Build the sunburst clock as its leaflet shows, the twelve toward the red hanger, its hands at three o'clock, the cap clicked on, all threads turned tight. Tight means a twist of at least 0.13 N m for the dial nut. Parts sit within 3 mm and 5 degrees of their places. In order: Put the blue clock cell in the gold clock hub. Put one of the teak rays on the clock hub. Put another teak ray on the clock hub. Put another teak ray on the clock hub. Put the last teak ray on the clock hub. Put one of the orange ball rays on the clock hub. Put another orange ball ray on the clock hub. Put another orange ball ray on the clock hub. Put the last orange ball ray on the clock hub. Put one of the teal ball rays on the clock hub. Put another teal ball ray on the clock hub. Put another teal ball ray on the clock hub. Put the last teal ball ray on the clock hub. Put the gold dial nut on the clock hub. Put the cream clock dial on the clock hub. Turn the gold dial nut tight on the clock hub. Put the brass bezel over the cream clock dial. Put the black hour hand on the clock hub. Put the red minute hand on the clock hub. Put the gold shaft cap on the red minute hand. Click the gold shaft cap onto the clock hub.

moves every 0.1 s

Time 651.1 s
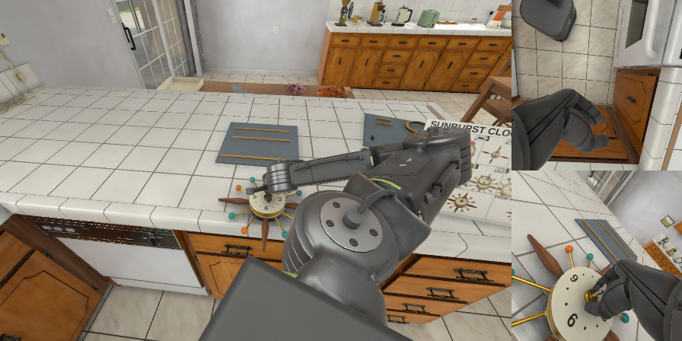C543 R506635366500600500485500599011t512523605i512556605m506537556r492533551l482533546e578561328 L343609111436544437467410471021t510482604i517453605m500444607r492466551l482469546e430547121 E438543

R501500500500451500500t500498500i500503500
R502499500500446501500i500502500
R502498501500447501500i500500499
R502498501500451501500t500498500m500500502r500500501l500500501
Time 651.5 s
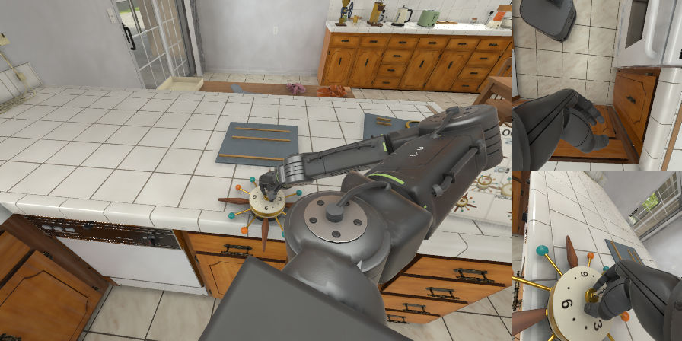C543 R506635366501600500434501575014t512521605i512559605m506537556r492533551l482533546e579549326 L342609111435544437467410471021t510482604i517453605m500444607r492466551l482469546e430547121 E438543

R500499501500460501500i500501500m500500504r500500502e474455522
R499499501501474502500i500500501
Rl500500501
Rt501499500m500500502r500500501l500500501
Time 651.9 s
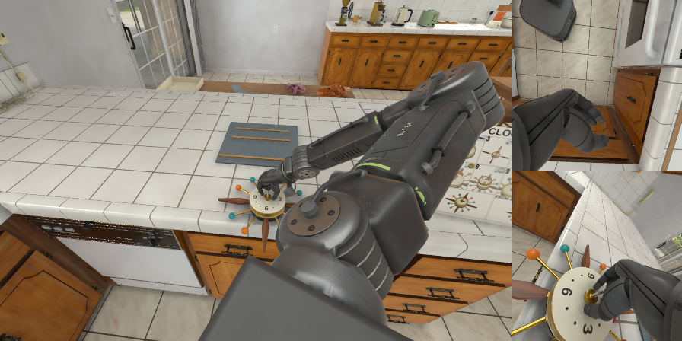C543 R506635366500600500412500548016t512520605i512559606m506537560r492533553l482533548e573538331 L343609111436544437467410471021t510482604i517453605m500444607r492466551l482469546e430547121 E438543

R501500500500499500500r500500501l500500501
Rt501500500i500500499m499500502l500500502
R501500500r499500501
Ri500501500
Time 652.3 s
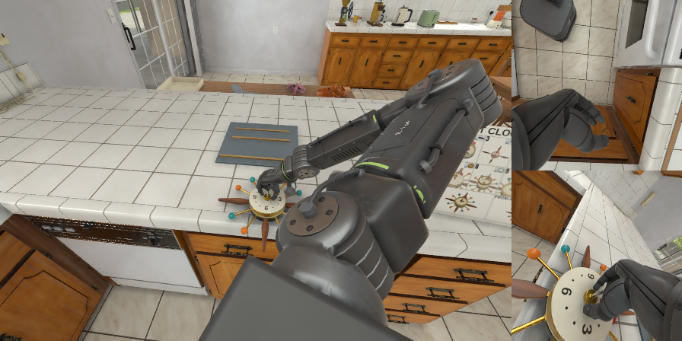C543 R506635366500600500412500547016t513519605i513559605m505537562r492533554l482533549e572538332 L343609111436544437467410471021t510482604i517453605m500444607r492466551l482469546e430547121 E438543

Rr500501501
Rt500503500i500500501r500501501
Rt500506500i500495500
Rt500506500i500494500
Rt500506500i500493500
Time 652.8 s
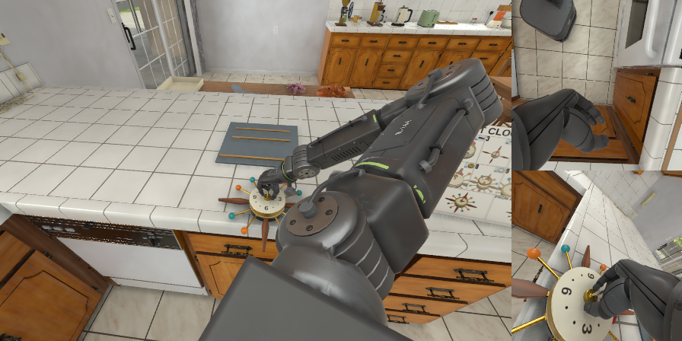C543 R506635366500600500412500547011t513523605i513556606m505537562r492534555l482533550e572537332 L343609111436544437467410471021t510482604i517453605m500444607r492466551l482469546e430547121 E438543

Rt500500499i500494500
Rt500505499i500496499
Rt500510497i501492497m500500499r500500499l500500499
Rt501515496i502488496m500500497r500500497l501500498
R501500499500501500500i502488496
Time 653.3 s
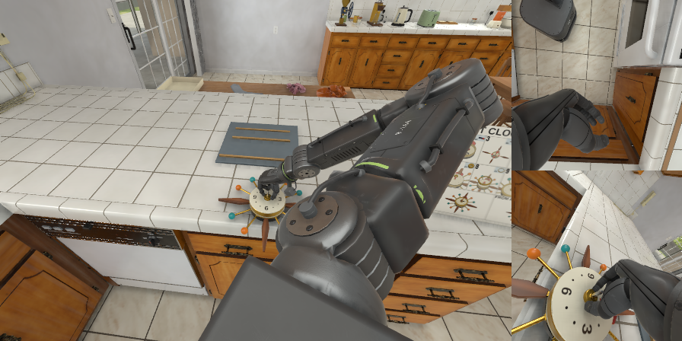C543 R506635366500600500412500547009t513524605i513554605m505537561r492534554l482533549e572537332 L343609111436544437467410471021t510482604i517453605m500444607r492466551l482469546e430547121 E438543

R501499499500509500500l501501498e513513490
R501499499500521500500t501514496i502488496m500500497r500500498l501500498
R501500500500530500500r500500498
R500500500500540501500r500500498l500500498
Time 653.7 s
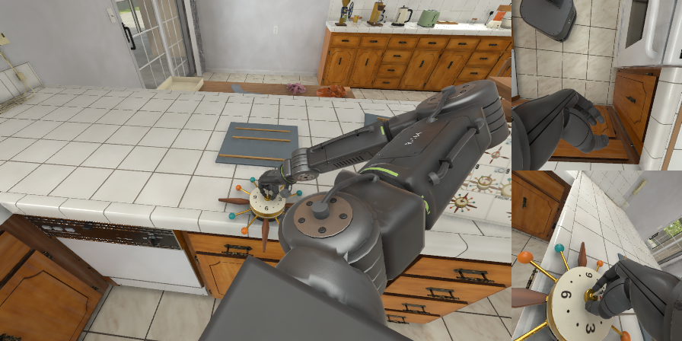C543 R507635366501600500421501562008t512525604i513554605m505537558r492534551l483533547e579545327 L343609111436544437467410471021t510482604i517453605m500444607r492466551l482469546e430547121 E438543

R500500500500548501500m500500497r500500498l500500498
R500499500501554501500
R500499500501556500500t503513496r500500498l500500498
R500499501501544500500m500500498r500501498e485519518
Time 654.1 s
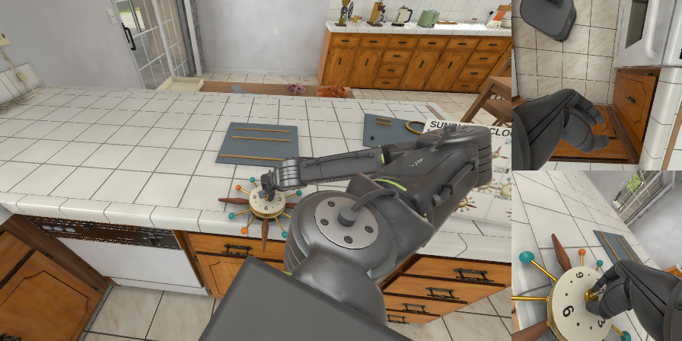C543 R506635366500600499467500594008t511525604i513555605m505537555r492533549l482533545e581560325 L343609111436544437467410471021t510482604i517453605m500444607r492466551l482469546e430547121 E438543

R500499501501527500500
hold
R501499500
hold
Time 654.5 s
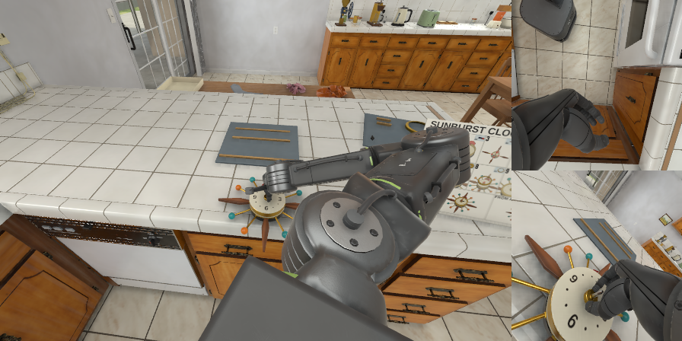C543 R506635366500600501490499600009t511524604i513554605m505537553r492534548l482533544e578562328 L343609111436544437467410471021t510482604i517453605m500444607r492466551l482469546e430547121 E438543

Rt504514496m500501499r499501499l500501500
Rt503509498i501492498r500501499
Rt500502500i500498500m500500501r501500500l501500500e497496503
R500499500500495500500t499499500i500501500m500499501r500499501l500499500e499488503
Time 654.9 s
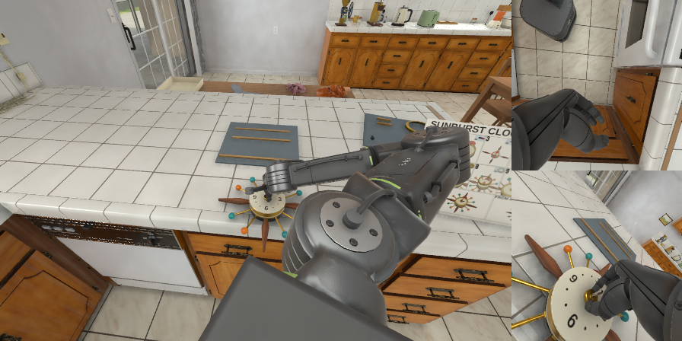C543 R506635366500600500490500599010t512524605i513554605m505538553r492535547l482534543e578561328 L343609111436544437467410471021t510482604i517453605m500444607r492466551l482469546e430547121 E438543

R500500500499478500500t499499500i500501500
R500500500499461500500t500498500i500502500
R501500500500449500500t500498500i500503500
R502499500501446500500t500497500i500503500
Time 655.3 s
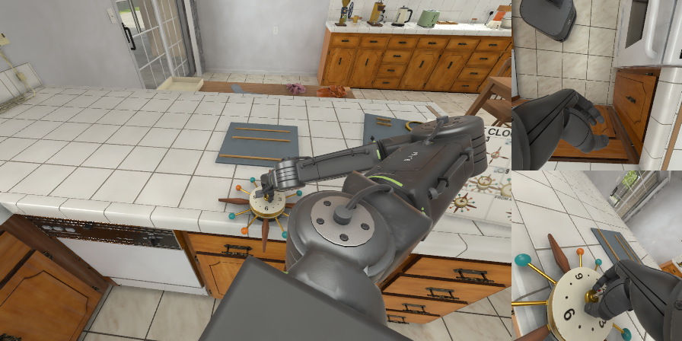C543 R506635366501600499457501590013t512521605i513557606m505537554r492534548l482533544e580555327 L343609111436544437467410471021t510482604i517453605m500444607r492466551l482469546e430547121 E438543

R502499500501448501500
R502499500500451501500m500500502r500500502l501500501
R500499501500462501500t501500500m500500505r500500503l501500503e474458521
Rm500499506r500499503l501500505
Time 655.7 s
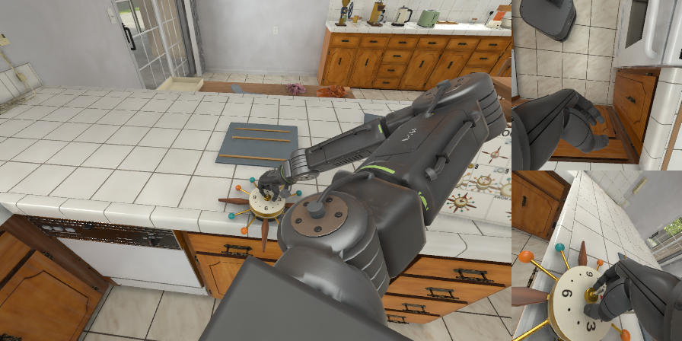C543 R507635366501600500416501554016t511519605i513559606m505537556r492534550l482533545e574540331 L343609111436544437467410471021t510482604i517453605m500444607r492466551l482469546e430547121 E438543

Rm500500505r500499503l500501503
R501499500500497501500m500500502r500499502l500500502
Rm500500502r500500502l500500502
Rm500500502
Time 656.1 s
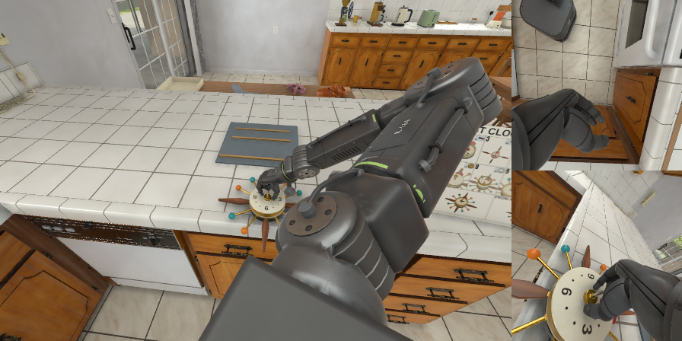C543 R506635366500600500412500547016t512519605i513559606m505536560r492533553l482533548e572537332 L343609111436544437467410471021t510482604i517453605m500444607r492466551l482469546e430547121 E438543

hold
Rt501505500i500496500r500501502l500500501
Rt501506500i500494500m500501501
Rt501506500
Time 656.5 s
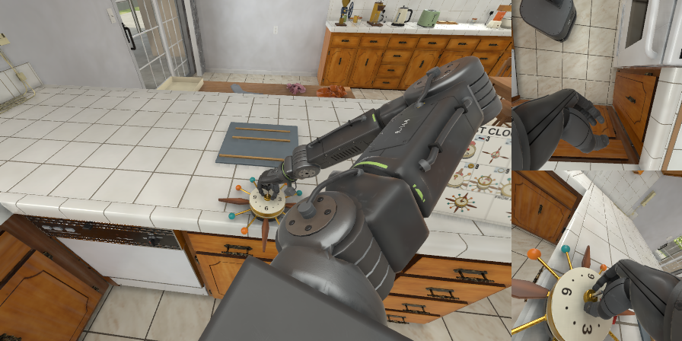C543 R506635366500600500412500547012t513522605i513556606m505536562r492534555l482533550e572537332 L343609111436544437467410471021t510482604i517453605m500444607r492466551l482469546e430547121 E438543

Rt500501500i500494500
Rt500505499i500496499
Rt500509497i501491497m500500498r500500499l500500499
Rt501514496i502487496m500500497r500500497l501500498
hold
R501500500500503500500t501514496i502487496m500500497l501500498
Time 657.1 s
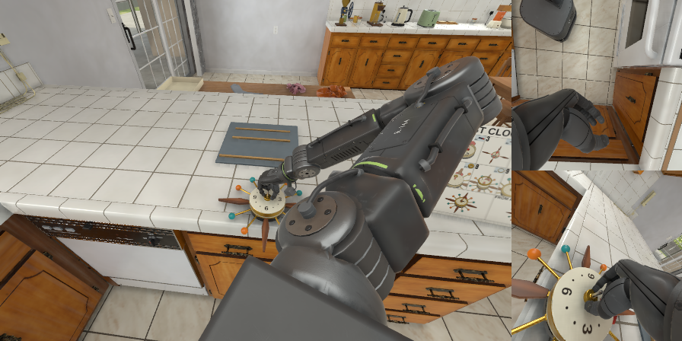C543 R506635366500600500412500547009t513524605i513554606m505537560r492534554l482533549e572537332 L343609111436544437467410471021t510482604i517453605m500444607r492466551l482469546e430547121 E438543

R501500500500513500500m500500497r500500498l501500498e517520487
R501500500500525500500r500500498
R501500500501534500500m500500497r500500498l500500498
R501500500501544500500
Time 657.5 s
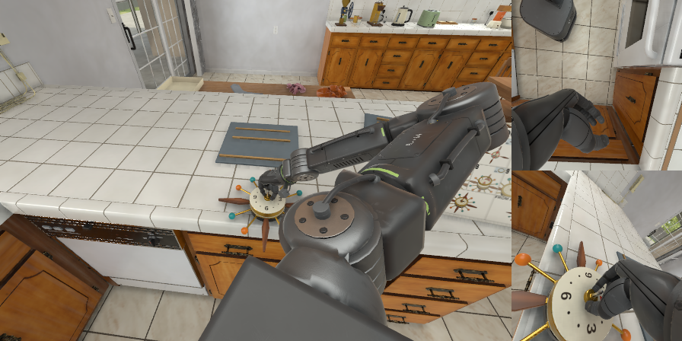C543 R506635366501600500424501565009t512524604i513554606m505537557r492534551l483533546e579546327 L343609111436544437467410471021t510482604i517453605m500444607r492466551l482469546e430547121 E438543

R500500500501551500500m500500498r500500498l500500498
R500500500501555501500t502512497m500500498r500500498
R501499501501553501500e485525517
R501499501501538500500
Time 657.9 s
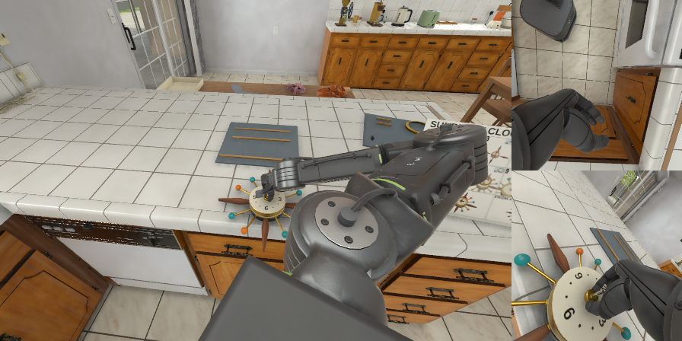C543 R506635366500600500472500596009t511525604i513554606m505537554r492534549l483533545e580560326 L343609111436544437467410471021t510482604i517453605m500444607r492466551l482469546e430547121 E438543

Rm500501498r500501499l500501499
hold
hold
hold
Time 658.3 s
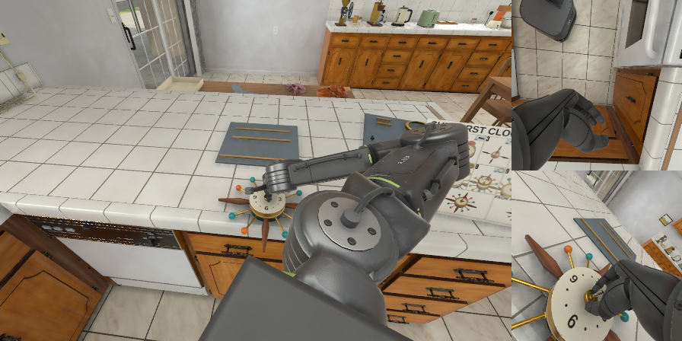C543 R506635366500600500490500599010t512524605i513554605m505538552r492534548l482534544e577561329 L343609111436544437467410471021t510482604i517453605m500444607r492466551l482469546e430547121 E438543

Rt503513496i502489496r499501499
Rt502506499i501494499
R501500499500497500500t499500500i500501500r500499500
R501500499500482500500t500499500r501499501
R501500500499465500500t500498500i500501500
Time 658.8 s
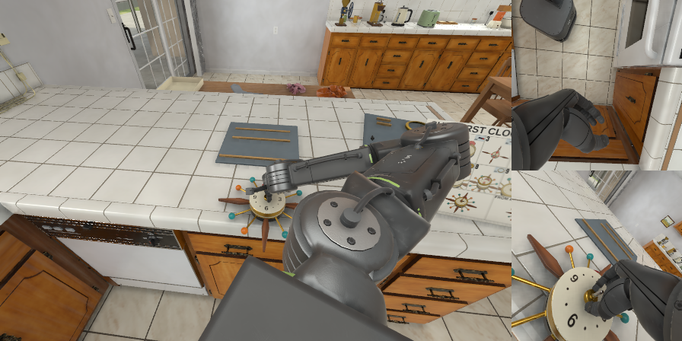C543 R506635366501600500485500599012t511523605i513556606m505538552r492534548l482534544e578560329 L343609111436544437467410471021t510482604i517453605m500444607r492466551l482469546e430547121 E438543

R501500500499451501500t500498500i500501500
R501499500500446501500t500497500i500503500
R502498500501447501500t500496500i500504500
R502498500501451501500
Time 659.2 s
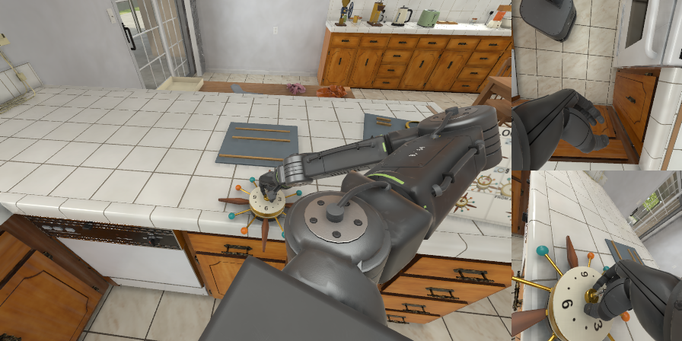C543 R506635366501600499435501576016t512520605i513559606m505538552r493534549l482534544e579549326 L342609111436544437467410471021t510482604i517453605m500444607r492466551l482469546e430547121 E438543

R500499501500460501500t501499500i500501500m500499504r499500502l500500501e474454522
R499499501500474502500m500499505r499500503l500499504
Rr499499503
Rm500500505r500498503
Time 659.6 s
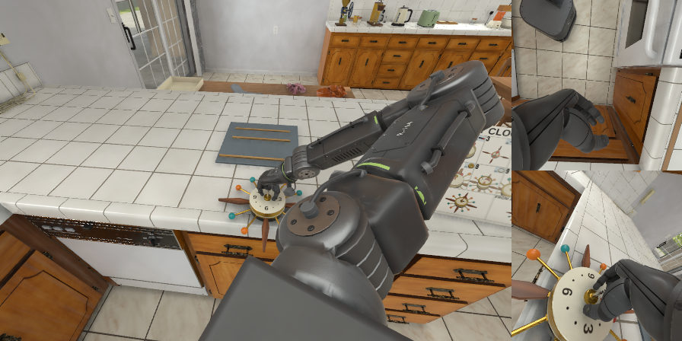C543 R506635366500600500412501548017t512519605i513560606m505537557r492534551l482533547e573538332 L343609111436544437467410471021t510482604i517453605m500444607r492466551l482469546e430547121 E438543

Rm500500505r500499502
R501500500r500500502l500500501
Rt500503500i499497500m500500503r500501503l500500503
Rt500506500i500493500
